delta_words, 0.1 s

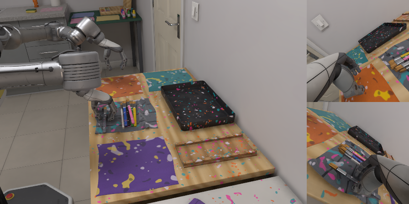R -233 610 965, 0 100 0, 99 0 15, 21, tips 15 32 135, 25 70 135, 6 69 136, -11 70 132. L -205 494 1236, 1 100 -5, -97 0 -22, 40, tips 14 -23 134, 25 -79 135, 6 -79 135, -11 -79 131. Base. Camera 1427, -2 49 87, 100 4 0

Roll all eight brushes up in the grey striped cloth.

R left 1 away 1 close 5t501503499i500499500m500498500r500496500 L right 0 open 1t500500500i500500500m500501500r500500500 B500500500
